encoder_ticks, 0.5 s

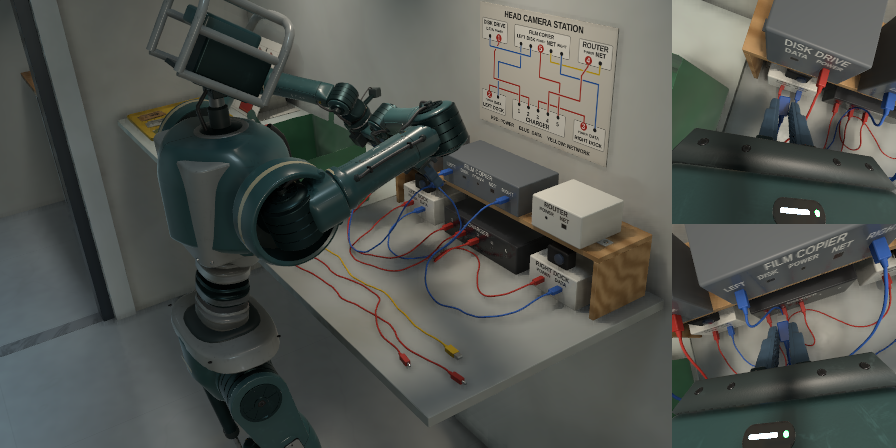R joints 106 4 -108 89 -110 74 -84, 535 40 205, 57 -5 -82, -9 -100 0, 15. L joints 106 56 -109 113 -117 67 -110, 539 254 206, 56 6 -82, 10 -99 0, 15. Torso joints 482. Base. Camera -390 -1240 933, 40 79 -46, 86 -49 -9
3250,2093,818,3066,801,2893,1093,15,3254,2680,804,3330,720,2805,802,15,482,0,0,2048

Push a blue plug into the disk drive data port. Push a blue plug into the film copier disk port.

3228,2089,814,2997,795,2833,991,0,3239,2664,806,3270,740,2743,710,0,481,0,0,2048
